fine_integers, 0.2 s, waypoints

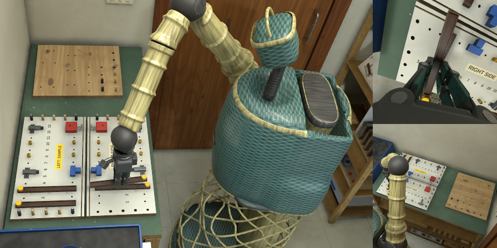R 540 202 98, 1 -1 -100, 26 -97 1, 19. Base. Camera 479 1203 1472, -9 -69 -72, -99 -1 14
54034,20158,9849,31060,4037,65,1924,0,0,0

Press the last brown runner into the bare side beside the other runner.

51981,23694,8589,31278,2742,-13,0,2,1,-2
